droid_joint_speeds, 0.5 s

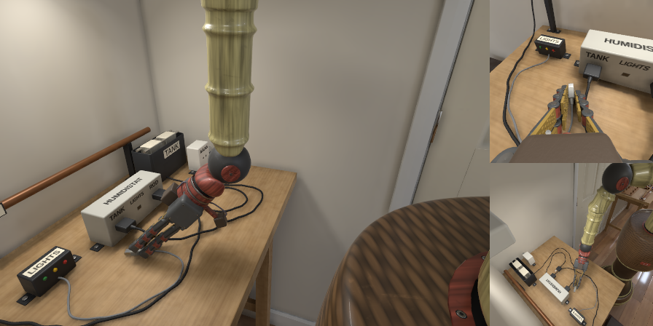R joints 62 48 35 91 -66 -43 6, 449 -427 30, 71 -2 -70, -1 -100 1, 14. Torso joints 417. Camera 244 62 470, -4 -89 -45, -100 5 -2

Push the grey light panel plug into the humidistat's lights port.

[0.00, -0.23, -0.01, 0.19, 0.03, 0.04, 0.08, 1.00, 0.000]
